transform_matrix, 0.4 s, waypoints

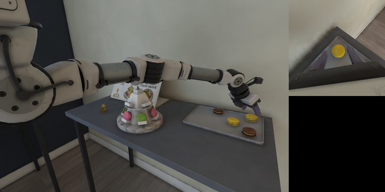R 885 -521 911, 42 -49 -77, -78 -63 -3, 62. Base. Camera 104 -311 1225, 87 38 -32, 39 -92 -5
matrix: 0.469 -0.777 0.420 0.885 -0.605 -0.629 -0.488 -0.521 0.643 -0.025 -0.765 0.911; gripper: 0.062
base: 0.000 0.000 0.000

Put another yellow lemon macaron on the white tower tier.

matrix: 0.469 -0.777 0.421 0.890 -0.604 -0.630 -0.489 -0.531 0.644 -0.025 -0.764 0.873
